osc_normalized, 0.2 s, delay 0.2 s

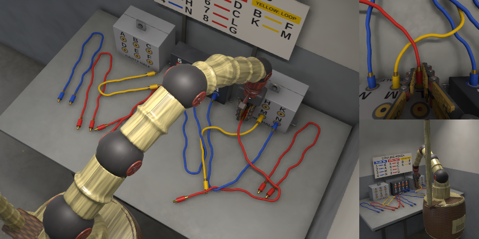R 730 -213 61, -3 0 -100, -2 100 1, 15. Base. Camera -112 -385 1450, 44 23 -87, 50 -86 2

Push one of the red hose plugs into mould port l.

[0.063, 0.003, 0.015, 0.000, 0.000, 0.000, 1.00, 0.000, 0.000, 0.000]
